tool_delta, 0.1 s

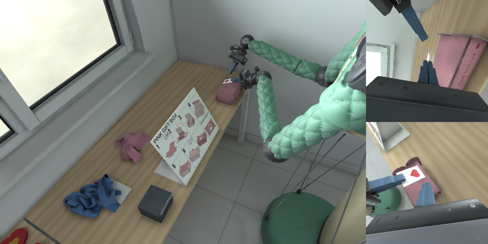R 221 903 1338, -53 76 -37, -58 0 82, 0. L 228 912 1258, -73 39 57, 34 92 -20, 0. Base. Camera 1802, -7 70 71, 100 10 0

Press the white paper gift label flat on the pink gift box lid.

R501499502500500500501 L503512505499501500499 B500500500
